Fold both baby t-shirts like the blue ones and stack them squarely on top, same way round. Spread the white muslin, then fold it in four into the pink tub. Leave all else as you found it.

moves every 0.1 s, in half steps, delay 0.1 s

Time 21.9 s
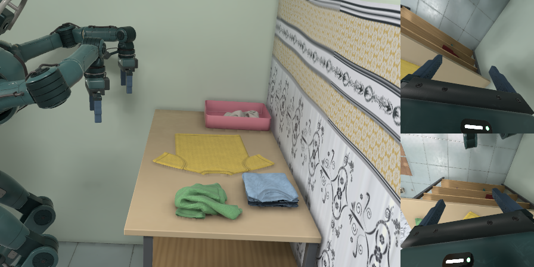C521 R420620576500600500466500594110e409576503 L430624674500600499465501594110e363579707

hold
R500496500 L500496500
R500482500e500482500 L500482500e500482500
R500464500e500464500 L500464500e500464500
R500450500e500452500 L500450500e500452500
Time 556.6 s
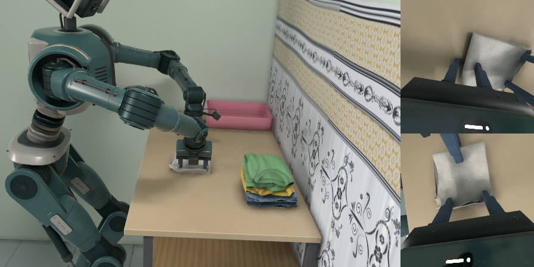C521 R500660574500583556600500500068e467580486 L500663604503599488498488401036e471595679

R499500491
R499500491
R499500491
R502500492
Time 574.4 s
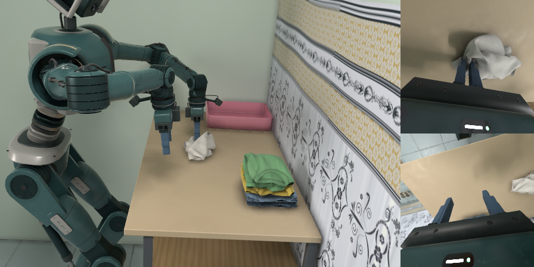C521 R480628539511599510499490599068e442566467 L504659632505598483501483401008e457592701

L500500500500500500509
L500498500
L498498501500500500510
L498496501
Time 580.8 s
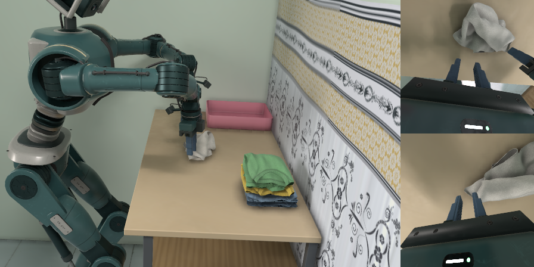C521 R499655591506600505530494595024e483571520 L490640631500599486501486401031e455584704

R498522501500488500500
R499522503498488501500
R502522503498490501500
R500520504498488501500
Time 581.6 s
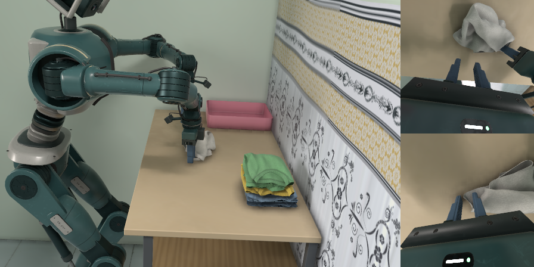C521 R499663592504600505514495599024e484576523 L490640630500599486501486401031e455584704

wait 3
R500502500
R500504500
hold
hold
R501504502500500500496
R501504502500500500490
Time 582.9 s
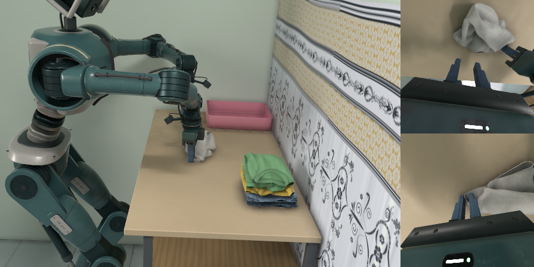C521 R499663592504600504514495599010e484577523 L490640631500599486501486401031e455584704

R499502503
R498504504
L500500500
R499502503500500500495
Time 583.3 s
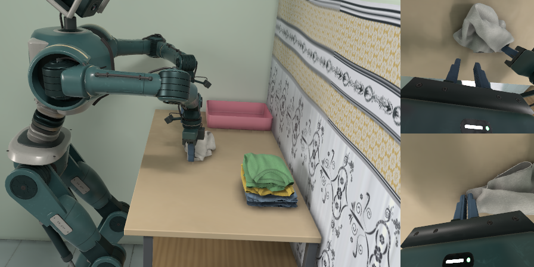C521 R499663593504600504514495599005e484577524 L490640631500599486501486401031e455584704

hold
hold
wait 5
R500498500
R500492500
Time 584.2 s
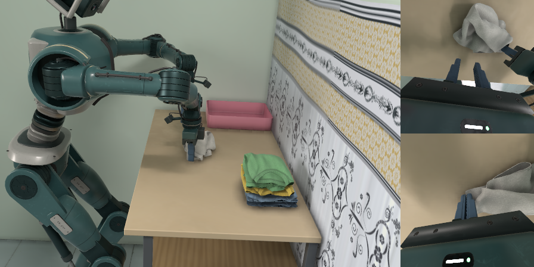C521 R499663594504600504514495599001e484577524 L490640631500599486501486401031e455584704

R499484498
R499480498
R500476496
R499474491503498501500
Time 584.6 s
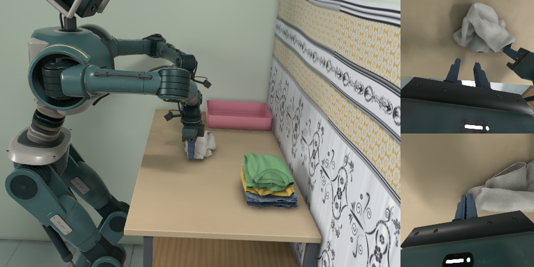C521 R499660593504600505514495599001e484575523 L490640631500599486501486401031e455584704

R499468487
R497464483503498501500
R496460479503498501500
R495460477504498500500
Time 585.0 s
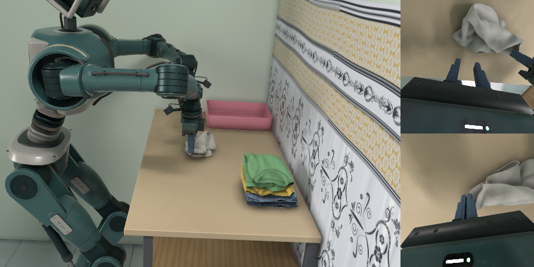C521 R498652590504600507512493599001e483572519 L490640631500599486501486401031e455584704

R495460477
R495460477502498499500
R497460476502498499500e486474469
R498462478503498501500e486476473
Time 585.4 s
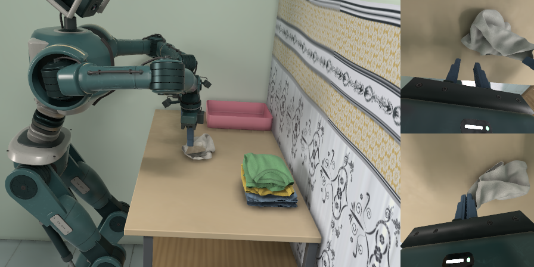C521 R497644585505599509511491599001e481567512 L490640631500599486501486401031e455584704

R497464480
R498466482501498502500
R497466483501498502500
R497466483501498502500
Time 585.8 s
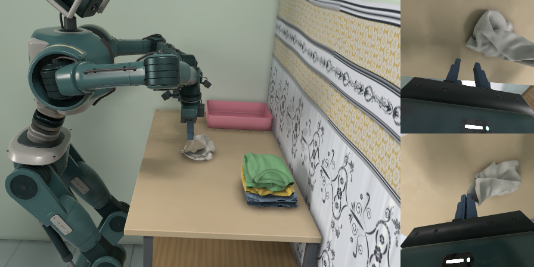C521 R497636581504599511509489599001e477562505 L490640631500599486501486401031e455584704

R498468485503498501500
R500468484501498502500
R498468482502498503500
R500468484
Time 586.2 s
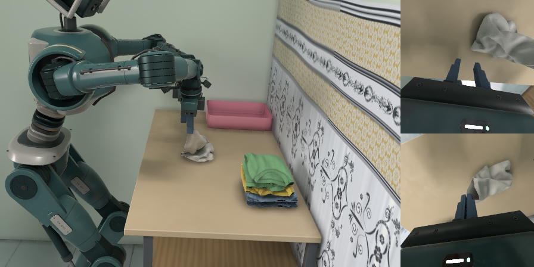C521 R497630578503599512508488599001e475561502 L490640631500599486501486401031e455584704

R498470485501498502500
R498470485501498502500
R498470485503498501500
R499472487503498501500
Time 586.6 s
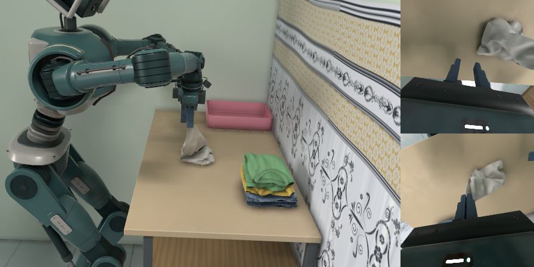C521 R496622574501599513507487599001e472558497 L490640631500599486501486401031e455584704

R499482491
hold
hold
hold
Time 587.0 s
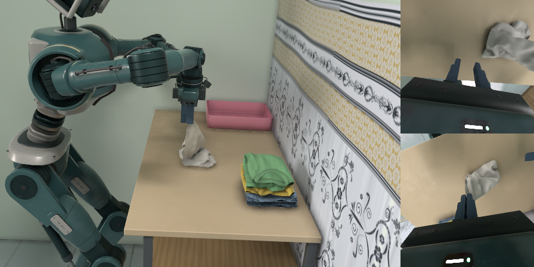C521 R496620573501599514507486599001e471558495 L490640631500599486501486401031e455584704

hold
hold
R503484505501502497500
R506466510503502493500e495478503
R507456512504504491500
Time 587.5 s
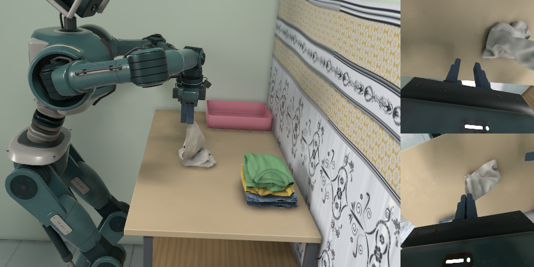C521 R497618574503599514507486599001e470556496 L490640631500599486501486401031e455584704

R506458510504504491500
R506458510504504491500
R506458510505504492500
R506458510503504493500
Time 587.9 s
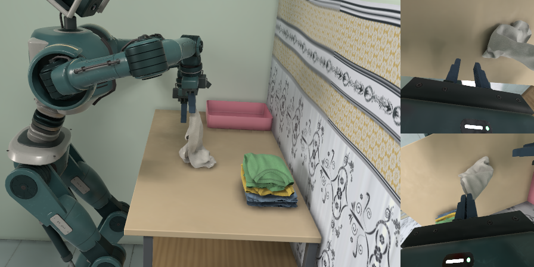C521 R498610576509598516509483598001e469553496 L490640631500599486501486401031e455584704

R506458510502502492500
R507458512504502491500
R506460510504504491500
R506460510505504492500
